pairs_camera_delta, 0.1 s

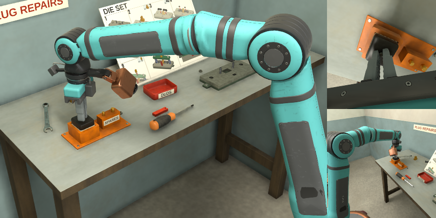R -241 19 1316, -1 85 53, 21 -52 83, 8. Base. Camera 801, 0 -84 -54

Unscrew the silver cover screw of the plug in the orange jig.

position x=+0 y=-1 z=+0 rotation rx=+0.0 ry=-2.6 rz=-1.8 grip=-8 | base forward=+0 left=+0 turn_left=+0.0
